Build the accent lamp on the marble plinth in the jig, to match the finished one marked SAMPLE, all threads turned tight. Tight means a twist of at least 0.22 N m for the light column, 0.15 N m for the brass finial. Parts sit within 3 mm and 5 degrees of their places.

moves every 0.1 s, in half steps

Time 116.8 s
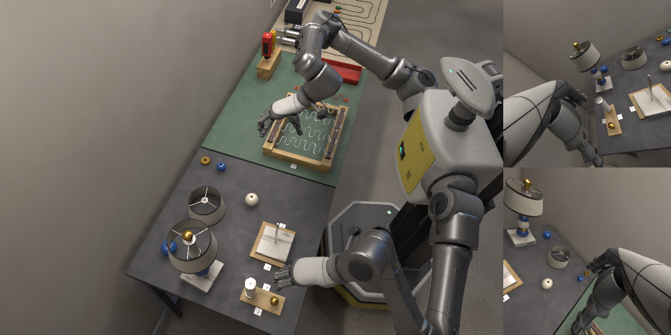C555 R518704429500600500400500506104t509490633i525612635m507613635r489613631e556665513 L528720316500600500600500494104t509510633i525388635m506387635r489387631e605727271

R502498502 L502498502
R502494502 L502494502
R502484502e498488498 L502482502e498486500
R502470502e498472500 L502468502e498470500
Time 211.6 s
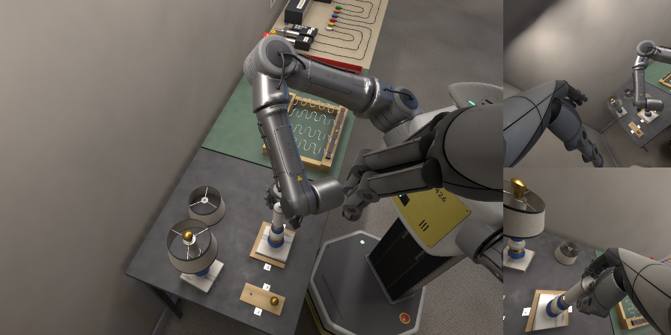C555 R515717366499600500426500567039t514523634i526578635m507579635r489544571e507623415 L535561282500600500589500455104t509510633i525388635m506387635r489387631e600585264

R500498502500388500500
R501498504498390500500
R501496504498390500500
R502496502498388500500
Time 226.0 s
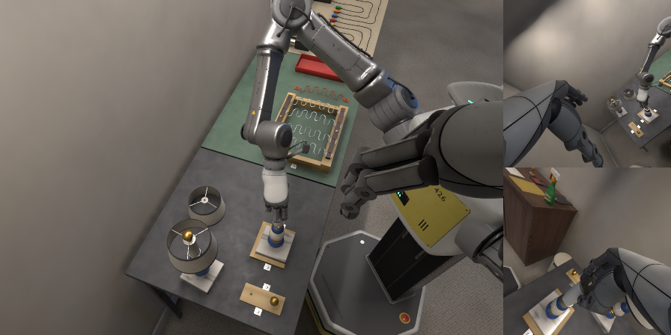C555 R515718366502600499498499400025t515530634i528571635m507570635r488546560e522622463 L535561282500600500589500455104t509510633i525388635m506387635r489387631e600585264

Rt502529489i496485495m499488495
Rt501514496i498493498m500494498
Rt500499500i500499500m501500500
R506498499500504502500i500501500m500501500
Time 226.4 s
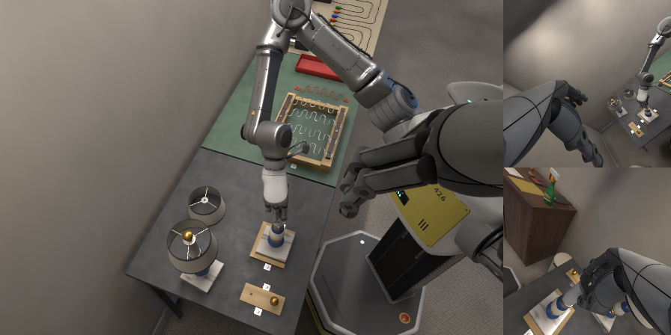C555 R515718366502600499497499400027t515528634i528572635m507571635r488546560e522621463 L535561283500600500589500455104t509510633i525388635m506387635r489387631e600585264

Rm500501500
R506498499500502502500t500501500i500501500m500501500
Rt500500499i500502500m500502500
Rt499496499i500506500m500506500r500499502
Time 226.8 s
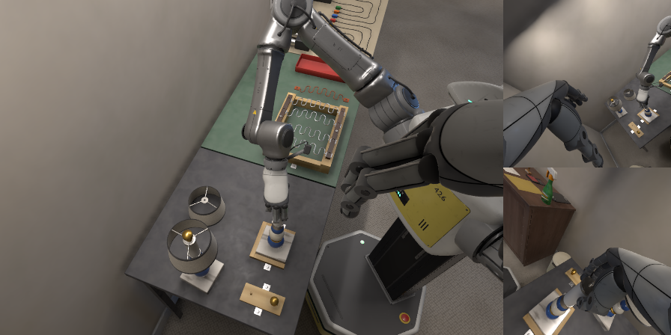C555 R515718366501600499495499400030t515526634i528573635m507572635r488546560e522620462 L535561283500600499589500455104t509510633i525388635m506387635r489387631e600585264

R504498499500502500500t499492499i499509500m500510499r500499505
R502478500500500500500t498490500i498511500m500510500r501498508
R502452500500496500500m500508500r501498507
R502438502r500499505
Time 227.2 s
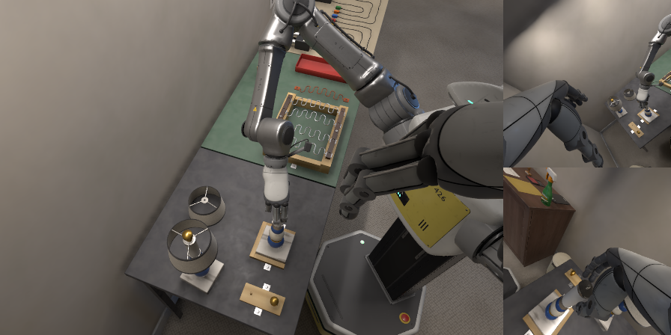C555 R515715366502600499495499400050t513517634i526584635m507583635r489544567e524618464 L535561282500600500589500455104t509510633i525388635m506387635r489387631e600585264

R504440501t500499500r500500503
R504458499r500500502
hold
hold
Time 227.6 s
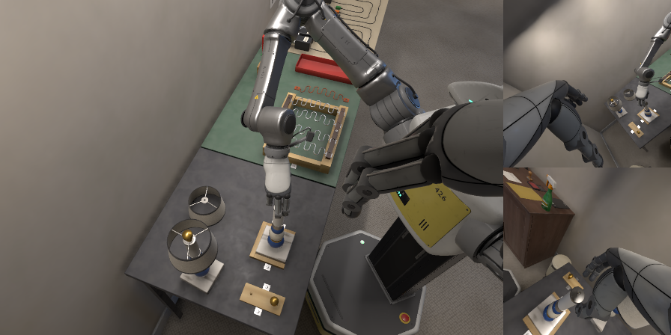C555 R515705366502600499496499400054t513515634i526586635m507586635r489543571e528616467 L535561283500600500589500455104t509510633i525388635m506387635r489387631e600585264

hold
R502498500
hold
hold
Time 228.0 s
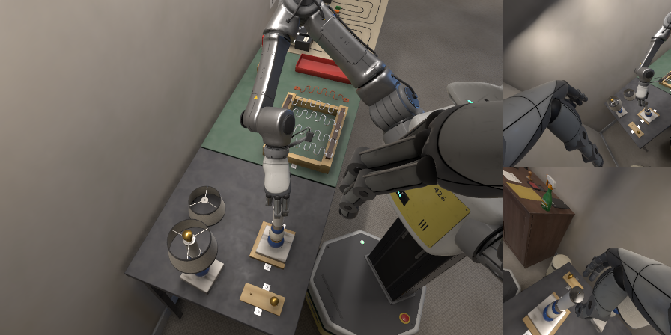C555 R515705366502600499496499400054t513515634i526586635m507586635r489543571e528616467 L535561283500600500589500455104t509510633i525388635m506387635r489387631e600585264

R504498499
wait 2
R502498500
hold
Ri500501500
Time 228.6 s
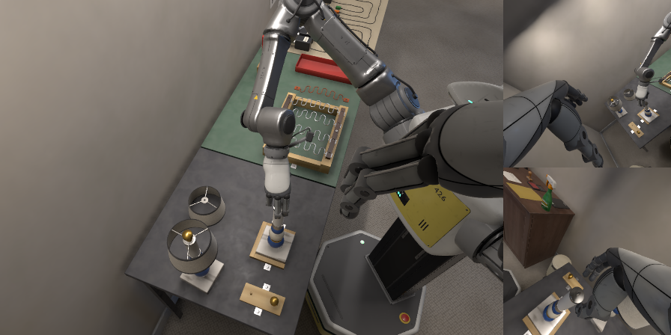C555 R515705366502600499496499400054t513515634i526586635m507586635r489543571e528616466 L535561282500600500589500455104t509510633i525388635m506387635r489387631e600585264

Rt498491501i500513499m500506500r500500503
Rt496472498i500527494m500520497r499505522
Rt494459491i499544484m500537490r497537547
Rt495459483i499539481m500547479r494583539
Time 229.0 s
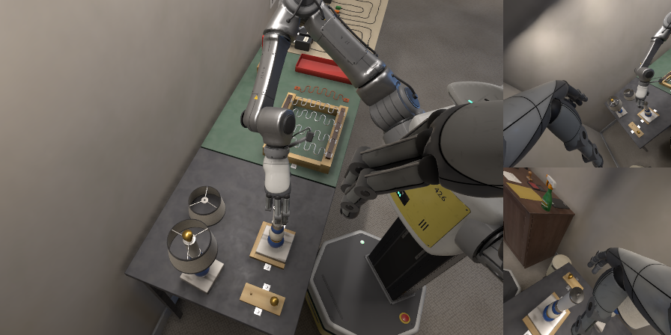C555 R515705366502600499496499400104t508481629i525623625m507616629r487563611e528616466 L535561282500600500589500455104t509510633i525388635m506387635r489387631e600585264

Rt497472483i499524486r498589512
Ri500513491r503554492
Ri500506495m499506495r505518492
Rr503509494
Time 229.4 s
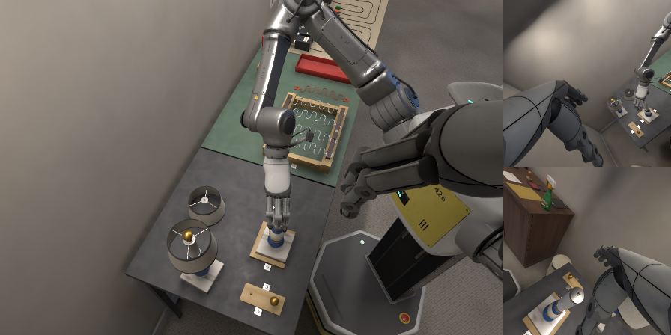C555 R515705366502600499496499400104t506464619i525642613m507641613r488636613e528616466 L535561282500600500589500455104t509510633i525388635m506387635r489387631e600585264

hold
Rr500505497
R494500501500494502500
R473506509500476502500
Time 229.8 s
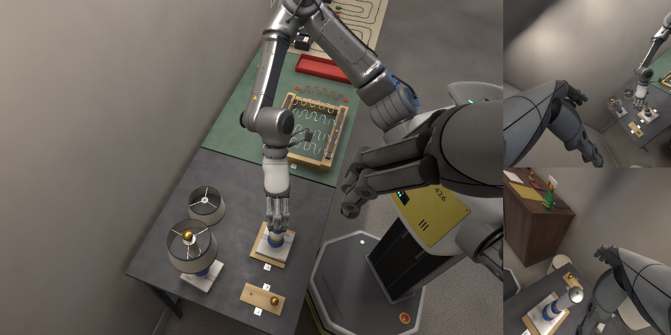C555 R514705366501600499500499400104t506461615i525642612m506643612r489643608e528616467 L535561282500600500589500455104t509510633i525388635m506387635r489387631e600585264

R450514516500458500500
R429520522500446498500
R419522524500438500500
R417522524500436500500
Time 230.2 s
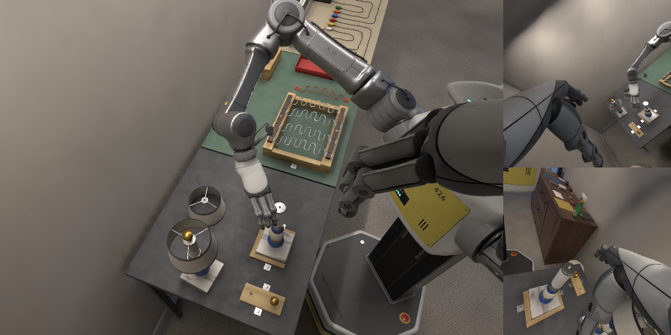C555 R500708370502600500535499406104t506461615i525642612m506643612r489643608e519631467 L534561283500600499589500455104t509510633i525388635m506387635r489387631e599585264

R421522524500436502500e449540447
R425526525500434502500
R432532528502434502500
R439544532502436502500
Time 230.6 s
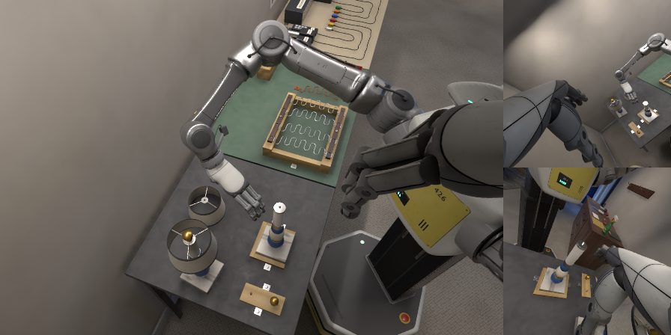C555 R482715376502600499578498438104t506461615i525642612m506643612r489643608e509640456 L535561282500600500589500455104t509510633i525388635m506387635r489387631e600585264

R448552537502436502500
R459564543503434504500
R470570547503434504500
R475576550503436504500e475540446
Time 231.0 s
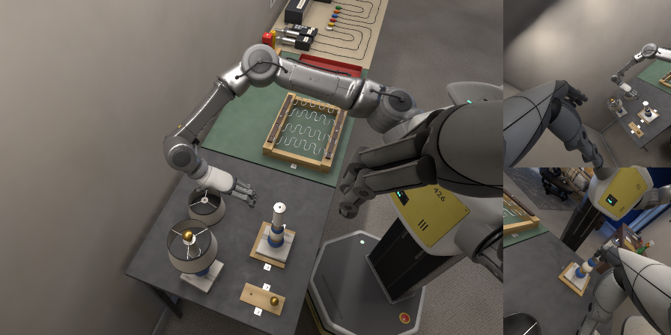C555 R473729385502600498598498481104t506461615i525642612m506643612r489643608e502650445 L535561283500600499589500455104t509510633i525388635m506387635r489387631e600585264

R475576550505436503500
R469572549505434503500
R462566544503434504500
R455562541503434504500
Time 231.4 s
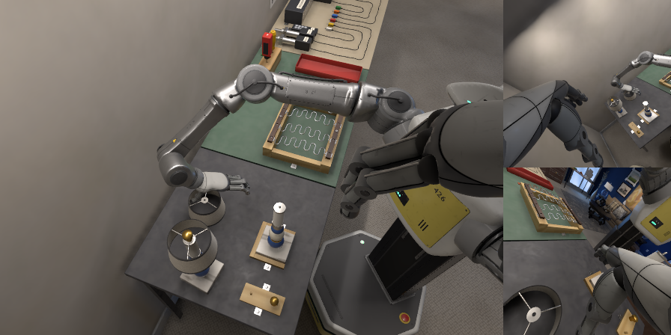C555 R466745395502600499596499529104t506461615i525642612m506643612r489643608e499658435 L535561283500600499589500455104t509510633i525388635m506387635r489387631e600585264

R449556541503432504500
R444550537503434506500
R444546535503436506500
R451538530503446506500
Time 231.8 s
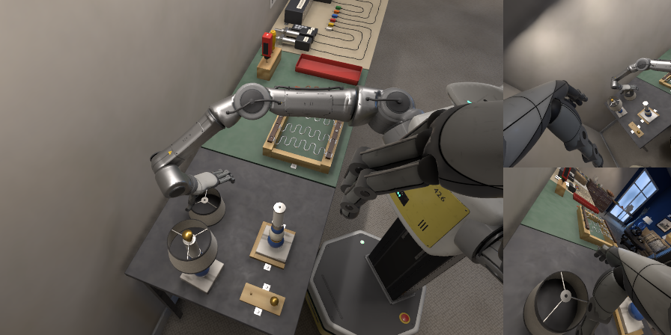C555 R454756402502600499572499569104t506461615i525642612m506643612r489643608e497666426 L535561282500600500589500455104t509510633i525388635m506387635r489387631e600585264

R463526521503460504500
R482510512503480504500
hold
hold
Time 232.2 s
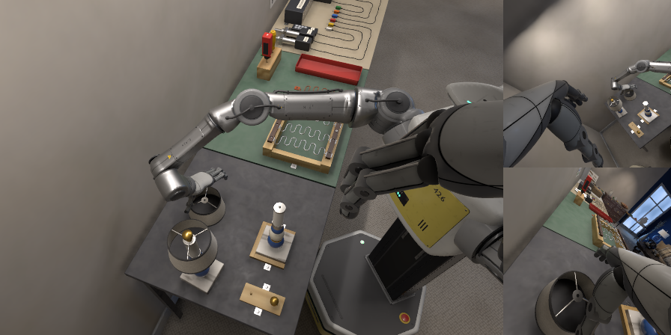C555 R450759404501600500563499578104t506461615i525642612m506643612r489643608e497668423 L535561282500600500589500455104t509510633i525388635m506387635r489387631e600585264

hold
hold
hold
hold
R500514502500498502500i500497503m500497503r500498502
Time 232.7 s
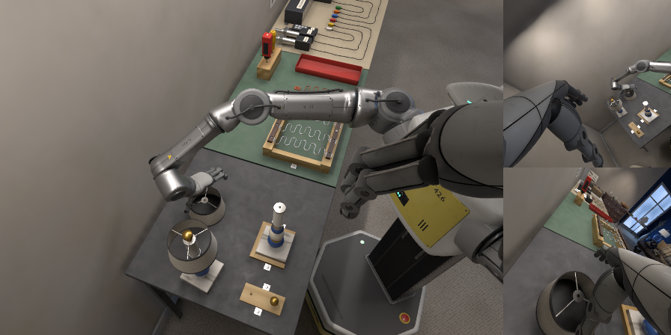C555 R450759404500600500563500578104t506461615i525642612m506643612r489643608e497668423 L535561282500600500589500455104t509510633i525388635m506387635r489387631e600585264

R500532502t500504502i500494506m500494506r500494506
R500542502t501507505i500491508m500491508r500491509
R502542500t501509509i500490509m500490509r500490509
R502536500t501512509i500489509m500489509r500489509
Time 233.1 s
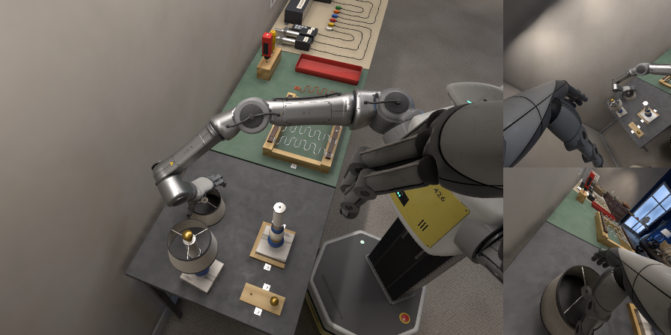C555 R450768404500600500562500578104t506469623i525632622m506632622r489632619e497674421 L535561282500600500589500455104t509510633i525388635m506387635r489387631e600585264

R502530502500500502500t501512506i500489508m500489508r500489508
R502516500t501511505i500489508m500489508r500489508
Rt500503502i500489507m500489507r500489507
Rt499494497i500489507m500489506r500489506
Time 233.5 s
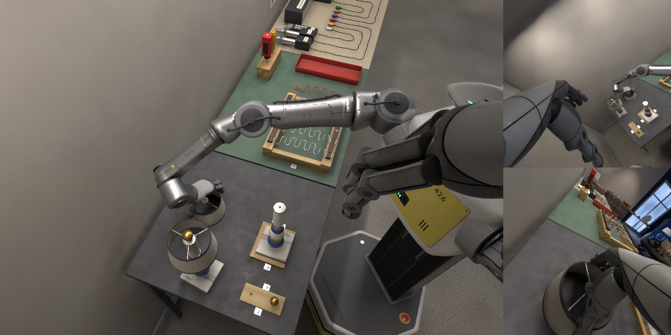C555 R449771404499600500562501578104t507477627i525620631m506620632r489620628e497677420 L535561282500600500589500455104t509510633i525388635m506387635r489387631e600585264

Rt499495497i500501499m500502499r500497502
Rt499502500i500500498m500503497
Rt499506503i500500498m500503497
Rt499505502i500498500m500498500r500499500
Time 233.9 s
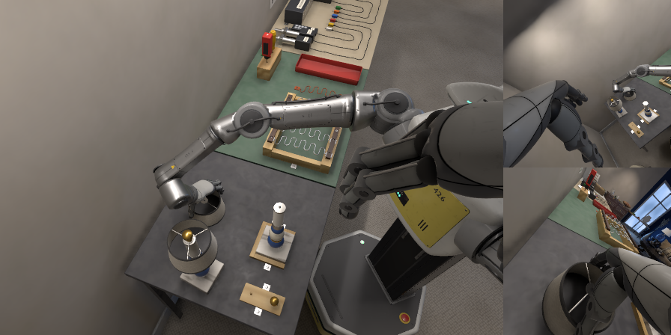C555 R449771404500600500562500578104t507476627i525617631m506619631r489617630e497678420 L535561282500600500589500455104t509510633i525388635m506387635r489387631e600585264

Rt499503501i500498501r500498501
Rt499504502i500498502
R502498502t500501499i500503499m500500501r500497501
R502494502t500496498i500500501m500498503
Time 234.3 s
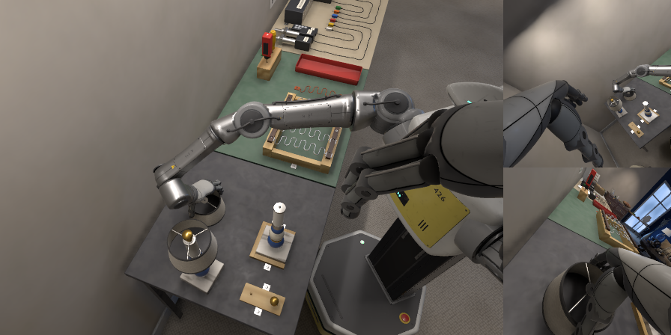C555 R449771404500600500562500578104t507478627i525617631m506618632r489614631e497678420 L535561282500600500589500455104t509510633i525388635m506387635r489387631e600585264

R504470501i500503499
R508440498500502500500m500495503
R515416493500508500500t500503501i500499500m500500499e498438513
R522404488500512500500t500509503i500496501m500499499
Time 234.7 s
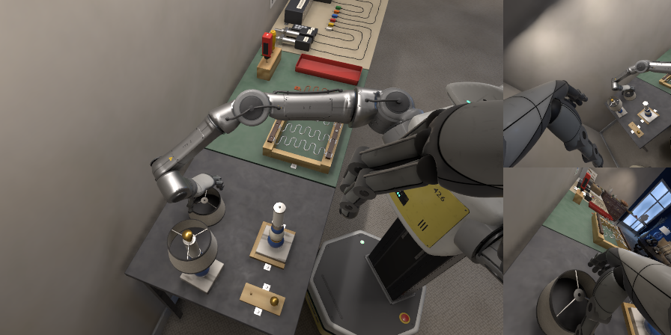C555 R451761404499600500564500577104t507475626i525619631m506614635r489613631e497668423 L535561283500600500589500455104t509510633i525388635m506387635r489387631e600585264

R529396484500516500500t500503501i500497502m501498501
R535396481500518498500t500503501i500498502
R537400481500518498500t500504502i500498502m500498501
R533416481500514498500t501508504i500495502
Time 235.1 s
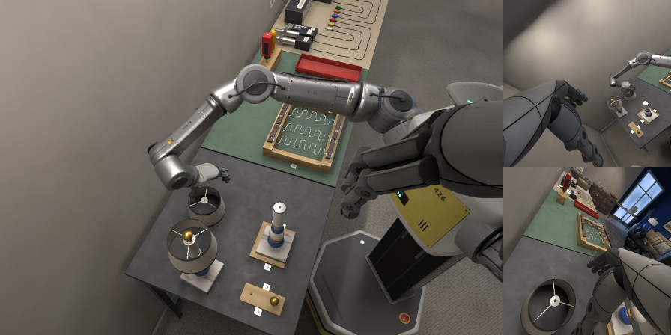C555 R458737400498600500574501567104t508482629i525615634m507612635r489613631e499653429 L535561282500600500589500455104t509510633i525388635m506387635r489387631e600585264

R520454490
Rt501506503
Ri500501500
R502500500500500500500t500507502i500498501m500498500
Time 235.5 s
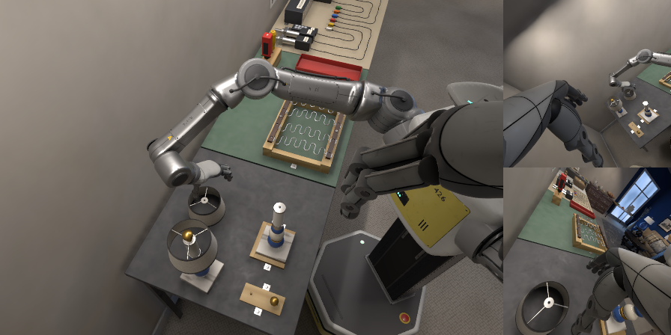C555 R459734399499600500575500566104t509489633i525613635m506612635r489613631e499650430 L535561282500600500589500455104t509510633i525388635m506387635r489387631e600585264

R495516505500492500500t499501500i500501500m500502499r500503499
R484542511500480500500t498487495i500514493m500513493r500509495
R472570516500468500500t497476487i500522486m500522486r500518488
R465588519500460500500t498476485i500521484m500522484r500520485
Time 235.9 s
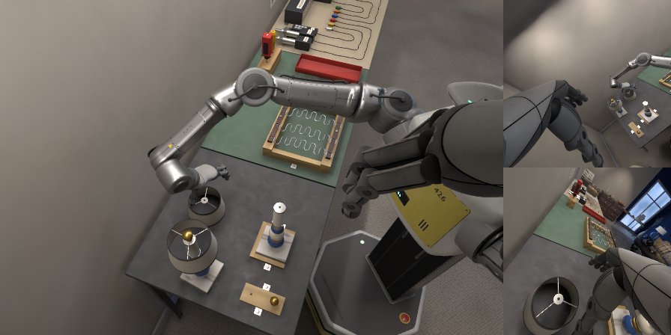C555 R455745401500600500563500578104t507473625i525628627m506628625r489626623e498655428 L535561282500600500589500455104t509510633i525388635m506387635r489387631e600585264

R467586519500460500500i500513488r500513490
R472572516500466500500i500507493r500508493
R484546511500478502500
R495518505
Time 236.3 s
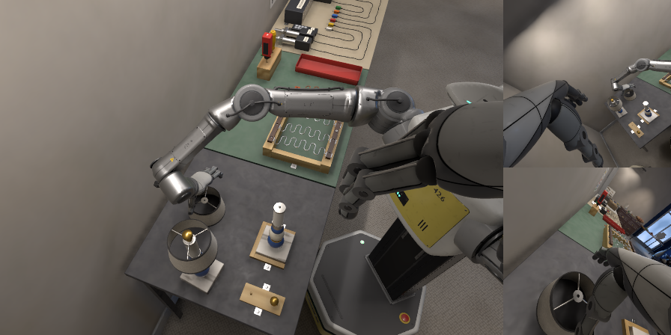C555 R449759404501600500545500589104t506464617i525637617m506637617r489638613e497664423 L534561282500600500589500455104t509510633i525388635m506387635r489387631e600585264

hold
R502496500
hold
hold
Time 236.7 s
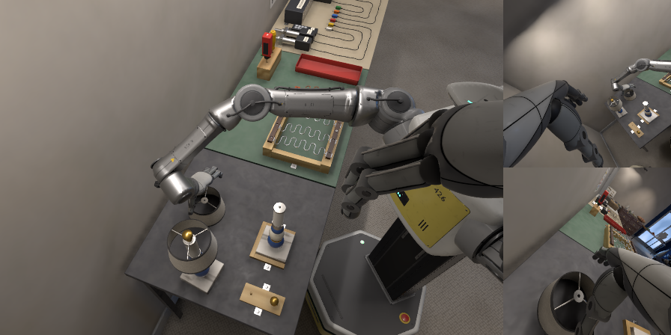C555 R449758404500600500545500589104t506464617i525637617m506637617r489638613e497664423 L535561282500600500589500455104t509510633i525388635m506387635r489387631e600585264

hold
hold
hold
R502514500t500502501i500497502m500498502r500499502
R502532500t500505504i500494505m500495505r500496505
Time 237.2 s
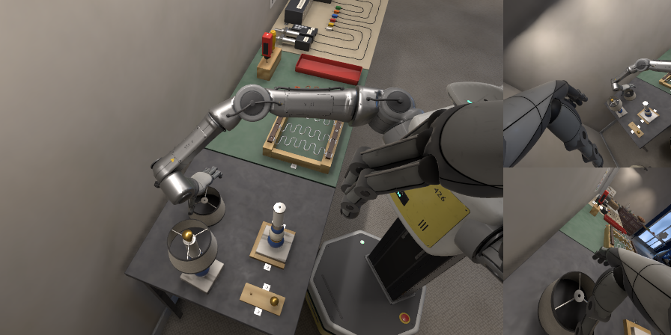C555 R449760404500600500545500589104t506464617i525637617m506637618r489638613e497665423 L535561282500600500589500455104t509510633i525388635m506387635r489387631e600585264

R504542501t501508508i500491508m500492508r500492507
R504542501t501511508i500490508m500490508r500490508
R502538502t501511506i500489508m500489508r500489508
R504532501t501510504i500489507m500489507r500489508
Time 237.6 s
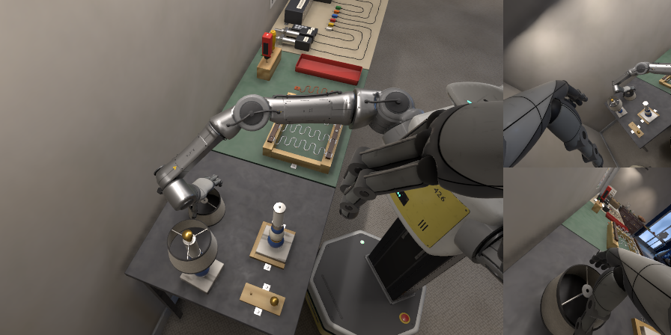C555 R449768404500600500545500589104t507474625i525627626m506627626r489629622e497672421 L535561282500600500589500455104t509510633i525388635m506387635r489387631e600585264

R504518501i500489507m500489507r499489507
R504508501t499495497i500493504m500490505r499489506
Rt499489494i500497501m500495503r500494503
Rt499500501i500496501m500501499r500495501
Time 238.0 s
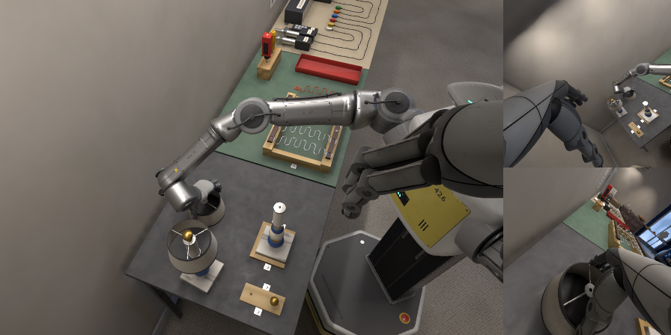C555 R449771404500600500545500589104t507474626i525616633m506615634r488614631e497674420 L535561282500600500589500455104t509510633i525388635m506387635r489387631e600585264

Rt500509504i500495502m500500499
Rt500515505i500493502m500498499
Rt499511503i499492502r500498501
Rt498507502i499490503m500496501r500497501
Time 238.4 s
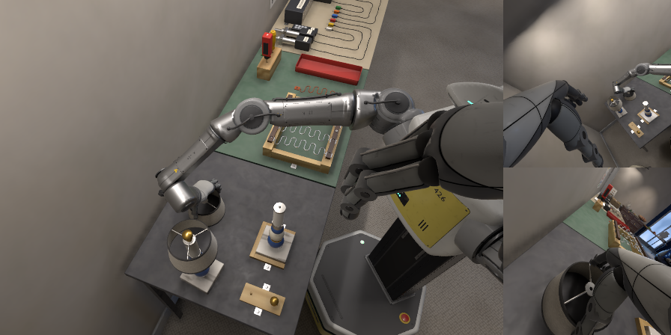C555 R449771404500600500545500589104t508481629i525616633m506617633r488613631e497674420 L535561282500600500589500455104t509510633i525388635m506387635r489387631e600585264

Rt498505501r500495501
R502498502t498505501
R504482501t497505501
R506452499t497505501r501497501
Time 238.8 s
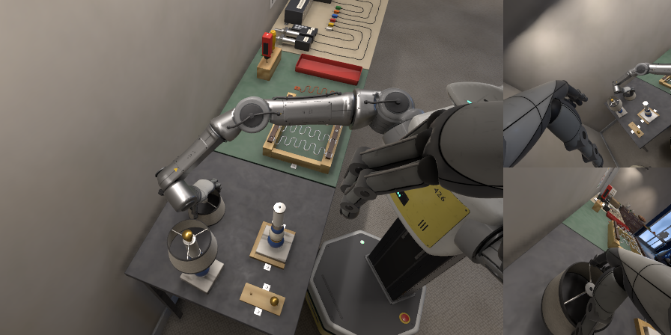C555 R449769404500600500545500589104t508480628i525615633m506616633r488612631e497673421 L535561282500600500589500455104t509510633i525388635m506387635r489387631e600585264

R515422495t497505501
R531404490500502500500t497505501e503422518
R544396485500504500500t497505501r500496501
R549394480500506498500t497505501
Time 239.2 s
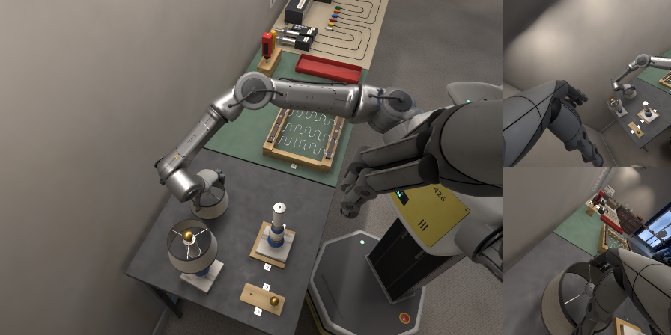C555 R456749401499600500547501588104t507479628i525615633m506616634r489611631e498657426 L535561282500600500589500455104t509510633i525388635m506387635r489387631e600585264

R553396479502506498500t496505501
R553398479502506498500t496505501i499491502
R553398479500506498500t496505501m501497500
R553398479499506496500t496506502
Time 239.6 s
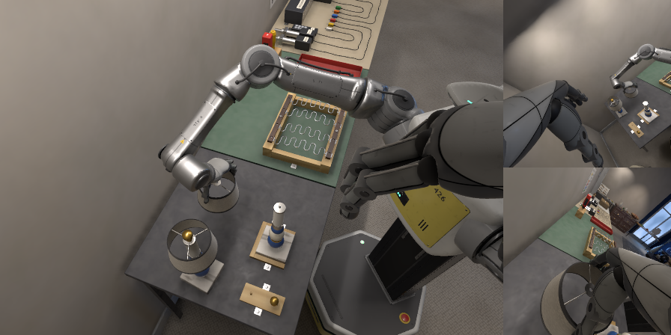C555 R467728397499600500550501587104t507478627i525613634m507615634r489611632e502641432 L535561282500600500589500455104t509510633i525388635m506387635r489387631e600585264

R553398479500506498500t496506502i499493502
R557398477500506498500t496506501e522442506
R560402472t496505501m500497500
R563406465502504498500t496505501
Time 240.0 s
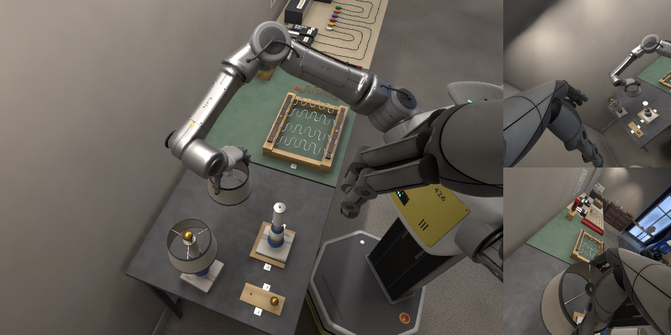C555 R477710393499600500553501585104t507479627i525614633m507615633r489611632e507628436 L535561283500600500589500455104t509510633i525388635m506387635r489387631e600585264

R567412458t495505501
R570418452t495505501
R571424447499500496500t495505501i500493502e519456472
R574430443t495505501e526442458
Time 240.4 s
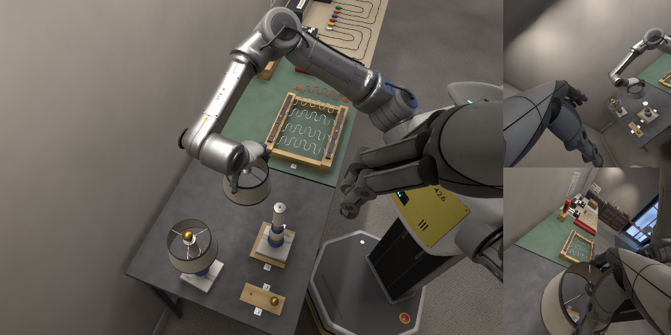C555 R493690382499600500554500584104t507478627i525613634m507615633r489611632e511618433 L535561282500600500589500455104t509510633i525388635m506387635r489387631e600585264

R580442440t495505501e523448453
R583462437500504498500t495505501e514466455
R577504444500508498500t496505501e500492457
R563554459500514498500t496505501e484518462
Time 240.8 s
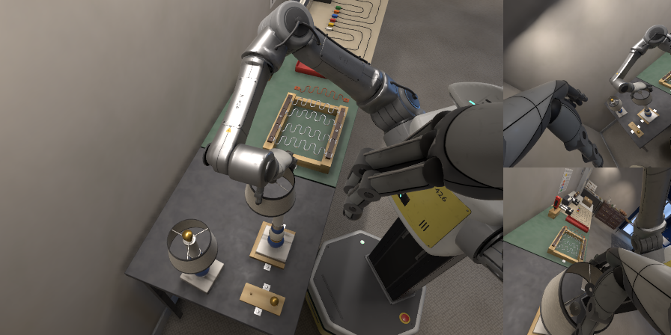C555 R510687370499600501557500582104t507478627i526613634m507615633r489611632e515610425 L535561282500600500589500455104t509510633i525388635m506387635r489387631e600585264

R544588475500514498500t496505501e473536469
R528596486500510498500t496505501e467548476
R515590495498506498500t496505501e465556487
R508578498t496505501
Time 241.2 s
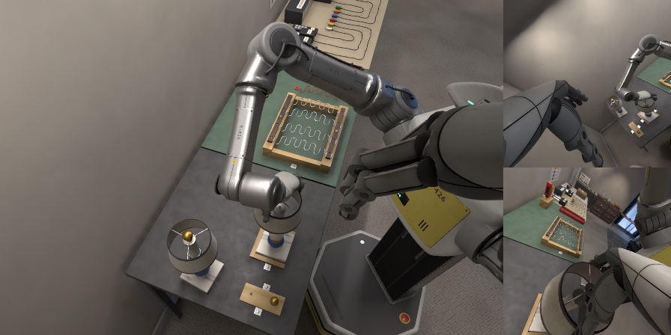C555 R514705368499600501562500579104t507478627i526613634m507615633r489611632e510619419 L534561282500600500589500455104t509510633i525388635m506387635r489387631e600585264

R506552501498502498500t496505501
R504522501t496505502m500497501
Rt496505502
R502498502t496506501i499493502
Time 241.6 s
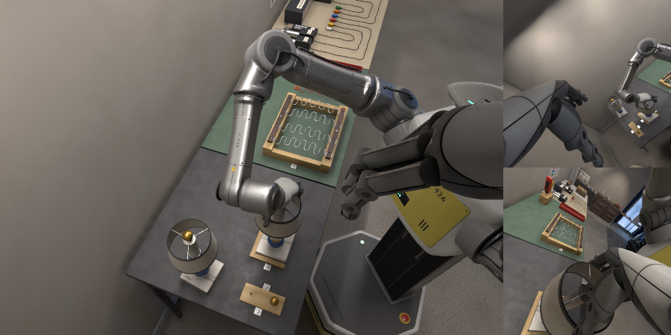C555 R515712367500600500563500578104t507478628i526613634m507615634r489611632e507623419 L535561282500600500589500455104t509510633i525388635m506387635r489387631e600585264

Rt496506501
Rt496505501
Rt496505501i499492502
Rt496505501
Rt496505501
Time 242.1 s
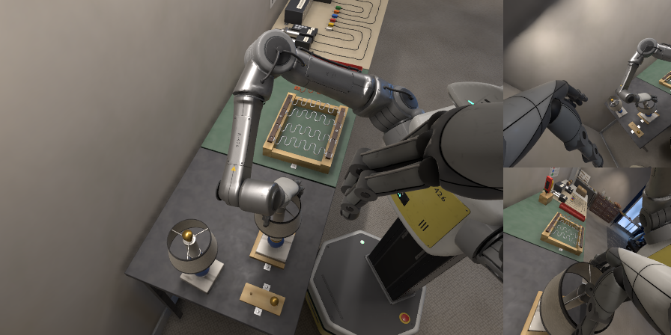C555 R515712367500600500563500578104t507478627i525613634m507615634r489610632e507623419 L535561282500600500589500455104t509510633i525388635m506387635r489387631e600585264

Rt496505501i499493502
Rt496506501r501498500
Rt496506502
Rt496505502
R500500502t496505501
Rt496506501
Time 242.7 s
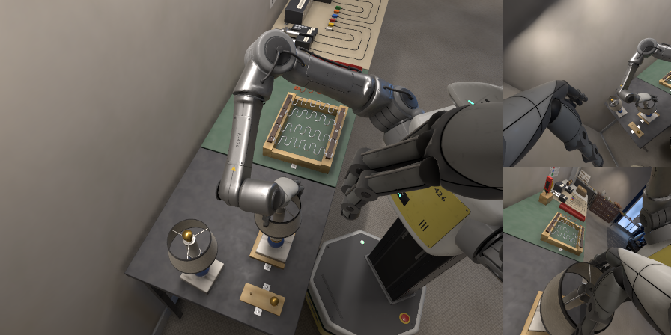C555 R514712368500600500563500578104t507478627i525613634m507615634r489611631e507623419 L535561282500600500589500455104t509510633i525388635m506387635r489387631e600585264

Rt496506501
Rt496505501
Rt496505501
R503500504t496505501
R505504503500500498500t496505501r500498501
R504510501t496505501
R502514502t496505502i500493502
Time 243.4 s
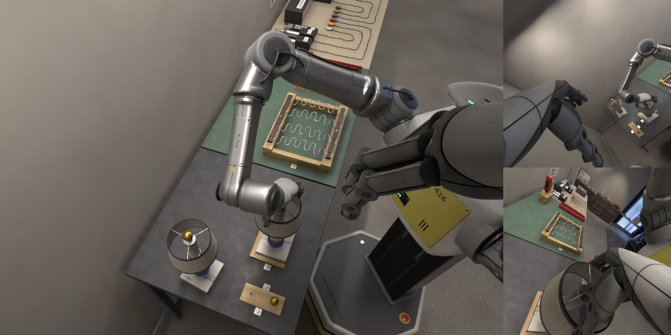C555 R515713368501600500563499578104t507478627i525613634m507615634r489611632e507624419 L535561282500600500589500455104t509510633i525388635m506387635r489387631e600585264

R502514502t496505502
R502512502t496506501
R502512502t496506501
R502508502t496506501
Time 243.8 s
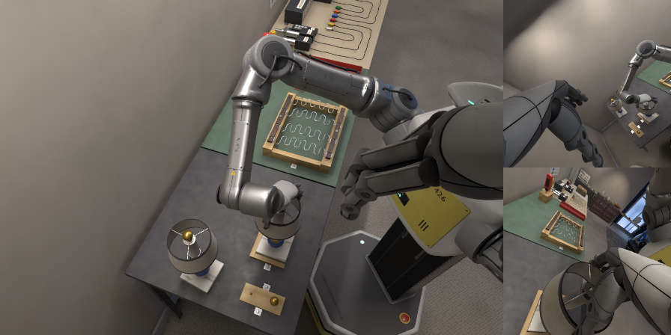C555 R515716368501600500563499578104t507478627i526613634m507615634r489611632e506626418 L535561282500600500589500455104t509510633i525388635m506387635r489387631e600585264

R502504502t496505501
Rt496505501
Rt496505501
Rt496505502
Rt496505502
